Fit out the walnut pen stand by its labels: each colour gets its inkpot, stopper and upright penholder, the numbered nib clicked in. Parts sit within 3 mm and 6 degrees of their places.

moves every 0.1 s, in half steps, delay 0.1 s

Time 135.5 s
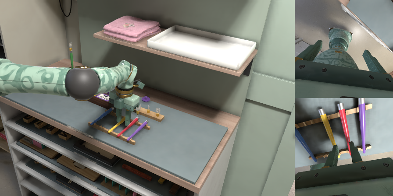C531 R485673483496600495586501448030e460595423 L331601515500600500599501490110e259556515

hold
hold
hold
hold
hold
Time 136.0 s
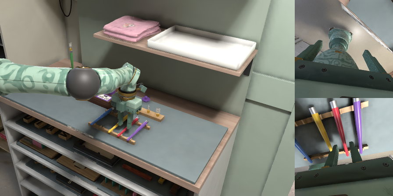C531 R486674482496600494586500448030e460595424 L331601515499600500599501490110e259556515

R498500500
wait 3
R512502519
R524508537500498500500
R530518547
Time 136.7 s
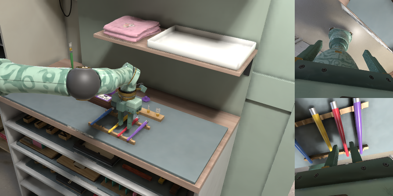C531 R487674484495600494586501448030e461597428 L331601515500600500599501490110e259556515

R528522544
R520524534
R513520524
R507512512
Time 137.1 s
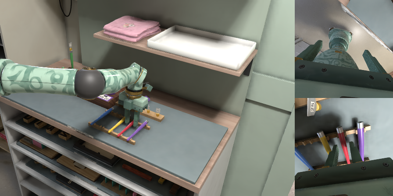C531 R492679493495600493586501449030e462603437 L331601515500600500599501490110e259556515

hold
hold
hold
hold
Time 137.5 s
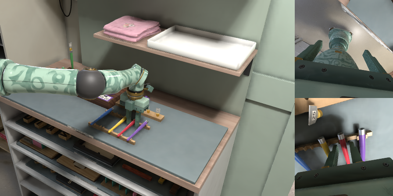C531 R493680494496600493586500449030e462603438 L331601515500600500599501490110e259556515

R500500500500500500470
hold
hold
hold
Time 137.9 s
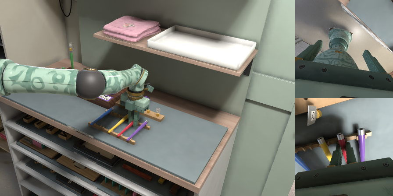C531 R493680493496600493586500449013e462603438 L331601515499600500599501490110e259556515

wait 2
R495478505502500499500
R486460513505500497500
R474452529512500493500
R463454542519500488500
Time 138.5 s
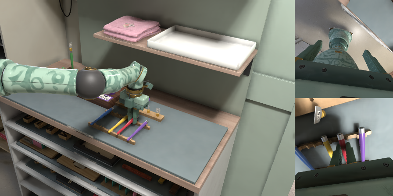C531 R491675496497600496586500449013e462601435 L331601515499600500599501490110e259556515

R454456550524500485500
R447456555526498486500
R442456560529498485500
R437456563531500483500
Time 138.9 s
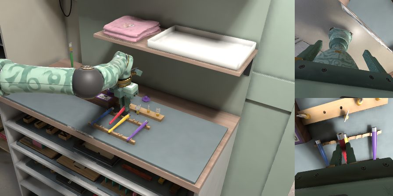C531 R481666507508599513586500450013e461598430 L331601515499600500599501490110e259556515

R434456564533500482500
R433454562533500482500
R429456561533498482500
R429458561533498482500
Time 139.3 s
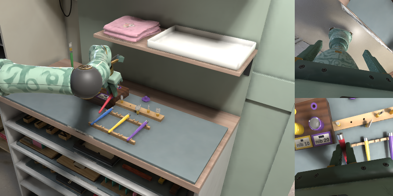C531 R467656520522591536586499449013e461597430 L331601515499600500599501490110e259556515

R431460563533500482500
R433460568533500482500
R437460571533500482500
R440462576533500482500
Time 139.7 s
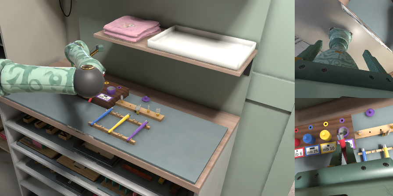C531 R451647536534574558586499450013e462602439 L331601515499600500599501490110e259556515

R443464580534500480500
R444466583534500480500e487536585
R444468583533500482500e480532590
R446468585535500482500
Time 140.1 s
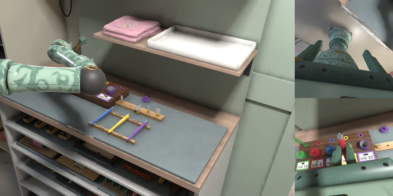C531 R441641551543555571586499449013e459609456 L331601515499600500599501490110e259556515

R448472586534500480500
R447474588534502480500
R449480588533502482500
R451490587532500481500
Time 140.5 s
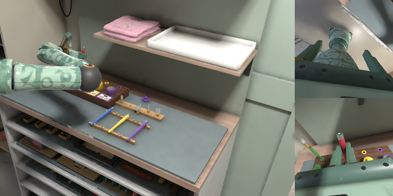C531 R429635573550527582585500448013e450618475 L331601515499600500599501490110e259556515

R460516570525500484500
R471540548519500488500
R485546525510500492500
R496538509503500497500
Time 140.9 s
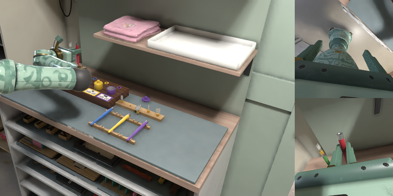C531 R422640584552510585585500448013e441626485 L331601515499600500599501490110e259556515

R502522500
hold
hold
hold
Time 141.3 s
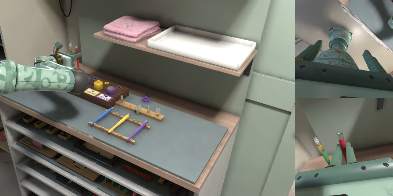C531 R422644584552510585585499448013e440627485 L331601515500600500599501490110e259556515

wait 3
R500500498
hold
hold
R500498498
hold
R503498505
R510500517
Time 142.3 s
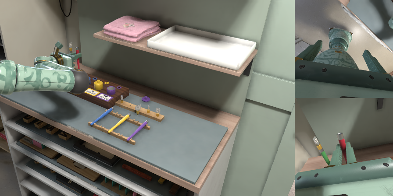C531 R423644585552510585585499447013e440627485 L331601515500600500599501490110e259556515

R516502525
R518502527e495486511
R515500522
R508502510
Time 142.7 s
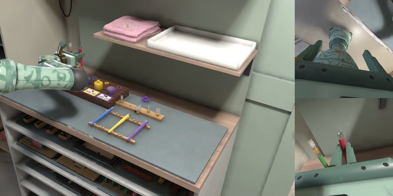C531 R427645590553510585585499447013e439625487 L331601515499600500599501490110e259555515

R502508500
R499510498
R498512500
R498512500
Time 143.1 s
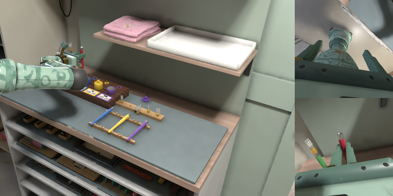C531 R426647590552510585585499447013e439626487 L331601515499600500599501490110e259556515

R500510500
hold
hold
hold
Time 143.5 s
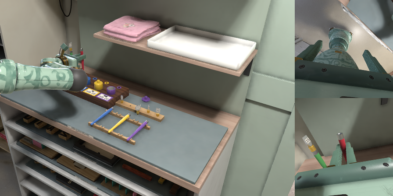C531 R427648591552510585585499447013e438627487 L331601515499600500599501490110e259556515

R499518498
R499536498
R499536498
R500522498
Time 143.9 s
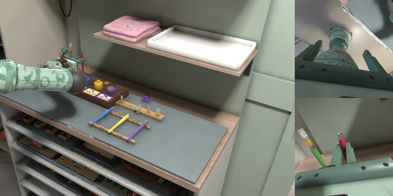C531 R426654590552510585585499447013e437629487 L331601515499600500599501490110e259556515

R499512498
hold
hold
R500500500500500502518
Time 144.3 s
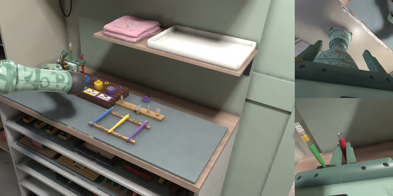C531 R427655590553509585585499447013e437630487 L331601515500600500599501490110e259556515

hold
hold
hold
hold
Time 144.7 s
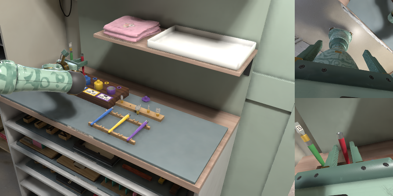C531 R427656590552510585585499447031e437630487 L331601515500600500599501490110e259556515

hold
R497496495
R490490483
R485486467
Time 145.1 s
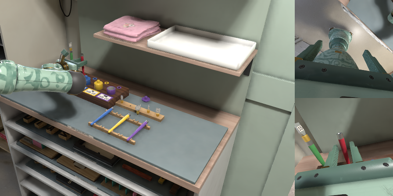C531 R426655589552510585585499447031e437630487 L331601515499600500599501490110e259556515

R502486453496502501500
R526494445493506504500
R550500442490508508500
R567506440487510509500e548470450
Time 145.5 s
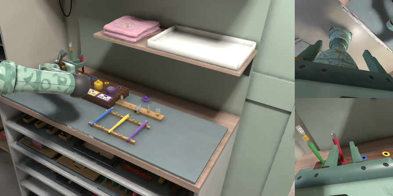C531 R430653578555516582583499445031e444629479 L331601515500600500599500490110e259556515

R580510438485510509500e550464442
R586512435485512511500
R591512434484512513500
R591512432483514512500
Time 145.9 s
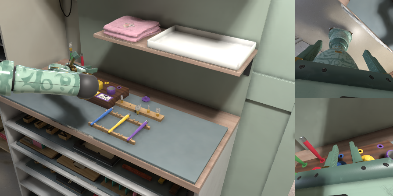C531 R447656565559528576579500439031e454621466 L331601515500600500599500490110e259556515

R591514432483514512500
R591514432484514515500
R593512433484514515500
R591512432484514515500
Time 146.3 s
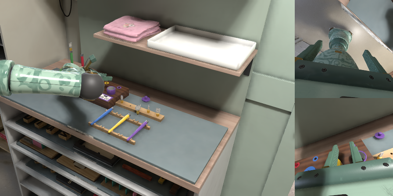C531 R467658550562543565572499431031e460613452 L331601515500600500599500490110e259556515

R589514432486516515500
R589514432486516515500
R589512432486516515500
R587512433486516515500
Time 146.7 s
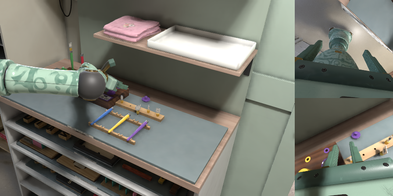C531 R488661534564558552563500422031e462605440 L331601515500600500599500490110e259556515

R584512435488516516500
R582510438488516514500
R574510442490514514500
R565508448491514512500
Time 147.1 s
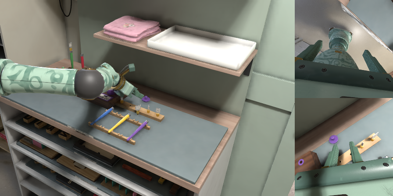C531 R503664523562567541555500417031e462601434 L331601515500600500599500490110e259556515

R550506459494510509500
R532504473494506507500
R514502487
hold
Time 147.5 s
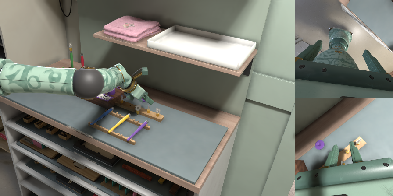C531 R511665517560571536551500414031e461599432 L331601515500600500599501490110e259556515

hold
R500498500
R500502500
R500518498
R500534498
R500538498
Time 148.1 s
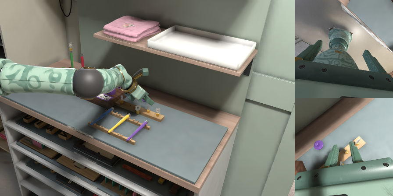C531 R511667516561571535551499414031e462601433 L331601515500600500599501490110e259556515

R499534498
R498520500
hold
hold
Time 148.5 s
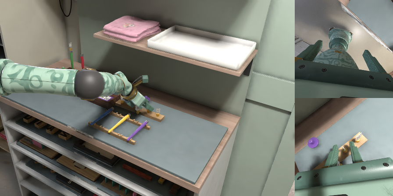C531 R511673516561571535551499414031e462602435 L331601515499600500599501490110e259556515

hold
R500498498500500500470
hold
hold
hold
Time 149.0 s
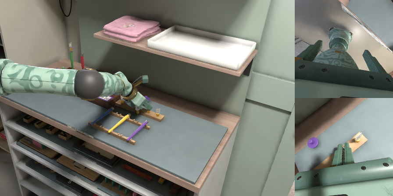C531 R511673516561571535551499414005e462602435 L331601515499600500599501490110e259556515

hold
hold
hold
hold
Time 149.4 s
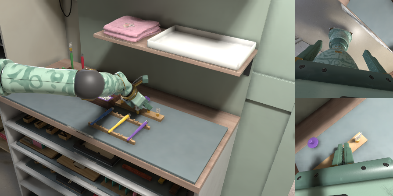C531 R511673516561571535551499414005e462602435 L331601515499600500599501490110e259556515

R498484500
R498468500
R498458501
R495456503502498499500
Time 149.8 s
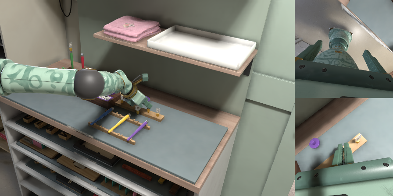C531 R511668516561571536551500414005e461600433 L331601515499600500599501490110e259556515

R486454505503494497500
R477452509503492497500
R466452514504488493500
R456454520506482491500e498492477
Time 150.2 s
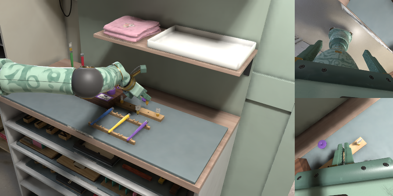C531 R507659518561569539555500416005e461597429 L331601515499600500599501490110e259556515

R446456526509476490500
R437460530511474488500
R426466531514470487500
R421470534516468485500
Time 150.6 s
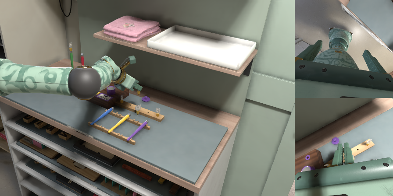C531 R495650524558561554568500427005e460595425 L331601515499600500599501490110e259556515

R421474534516468487500
R419478535517466488500
R419482535519466488500
R418484537519468490500
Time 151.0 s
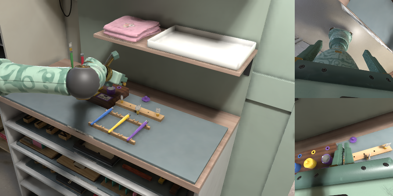C531 R478646531548548573584499446005e460595424 L331601515499600500599501490110e259556515

R412484546514476493500
R405482557509486496500
R408482563500498500500
R413482569495508503500
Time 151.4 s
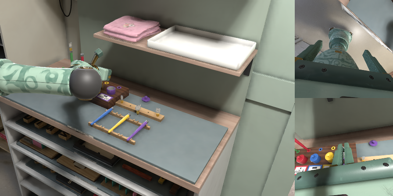C531 R459642542538539583591500458005e462601434 L331601515499600500599501490110e259556515

R418482570491518504500e493548626
R422482571488526507500
R426480572485530509500
R429484569483532510500
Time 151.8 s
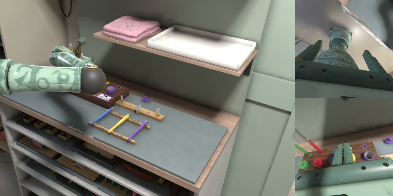C531 R440639559549549572582501443005e457610463 L331601515499600500599501490110e259556515

R434484566483532510500
R439484563484532513500
R442484560486534513500
R442486558486532513500
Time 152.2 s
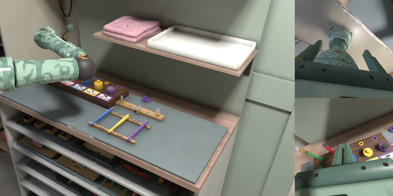C531 R427636573559562552566500425005e441611490 L331601515499600500599501490110e259556515

R448488553488530514500
R457488547491526512500
R469492533494518509500
R481494520496512507500
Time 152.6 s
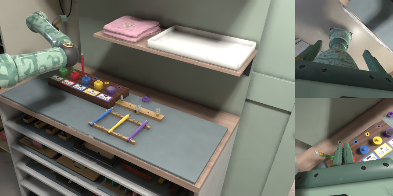C531 R418634583561571535551499414005e423608505 L331601515499600500599501490110e259556515

R492496508
R498498501
hold
hold
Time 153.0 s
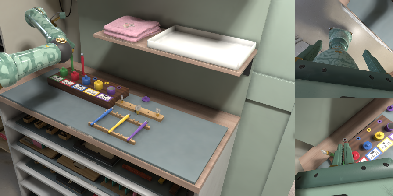C531 R416634584560573533549499413005e421607507 L331601515499600500599501490110e259556515

R518502509
R537502518
R546502522
R545502519
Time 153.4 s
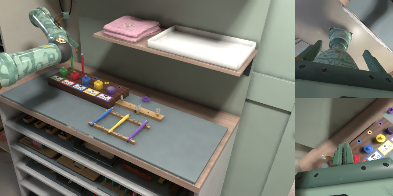C531 R423635587560573533549499413005e421607506 L331601515500600500599501490110e259556515

R528504513
R509508504
R498510500
R499512498
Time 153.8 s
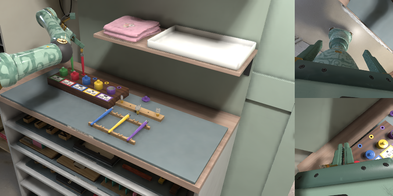C531 R426636589560572533549499413005e422608506 L331601515500600500599501490110e259556515

R499512498
R500510498
R500506500
hold
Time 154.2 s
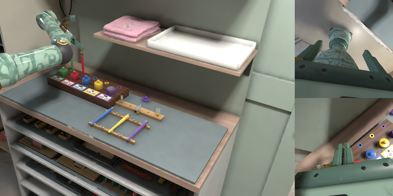C531 R426639589560572533549499413005e422609506 L331601515500600500599501490110e259556515

hold
R499498498
hold
hold
R500500500
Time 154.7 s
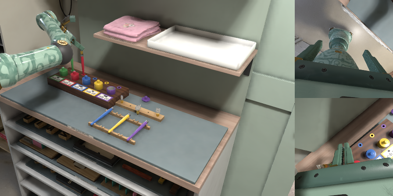C531 R426639589560572533549499413005e422609506 L331601515500600500599501490110e259556515

R500504500
R500510498
R500514498498500501500
R502524500495500503500
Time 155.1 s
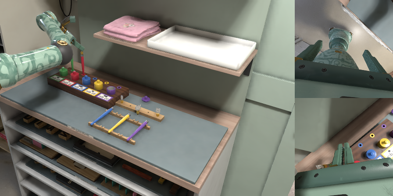C531 R426639589561572533549499413005e422609506 L330601515500600500599500490110e259556515

R503534503495500505500
R503542503
R504546501494500507500
hold
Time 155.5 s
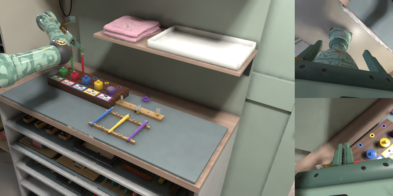C531 R426640589561572533549499413005e421610506 L330601514500600501599500490110e259556515

R506548501492500506500
hold
hold
R506534501495500505500
R504520501497500503500
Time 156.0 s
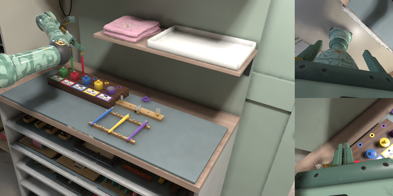C531 R426640589561572533549499413005e421610506 L330601514500600501599500490110e259556515

R504510501
R502500499500500502500
R500492498
R500486498
